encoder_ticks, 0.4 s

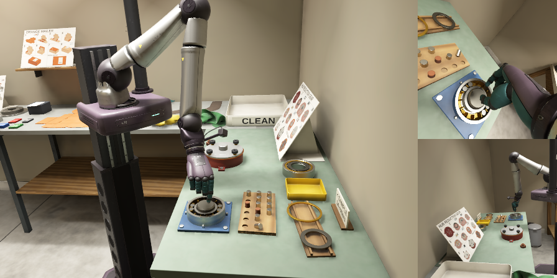R joints -44 57 -20 125 37 -25 23, 435 87 940, 0 0 -100, 91 -41 0, 13, tips 15 27 124, 15 67 125, 6 43 68, -10 42 59, -22 41 53. Torso joints 879. Base. Camera 1113 -409 1461, -74 56 -37, 62 78 -6
1550,2700,1822,3468,2465,1764,2310,13,15,27,124,15,67,125,6,43,68,-10,42,59,-22,41,53,879,0,0,2048

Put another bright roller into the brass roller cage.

1591,2751,1844,3272,2337,1832,2223,13,15,27,124,15,66,125,7,43,73,-10,41,65,-22,40,58,879,0,0,2048
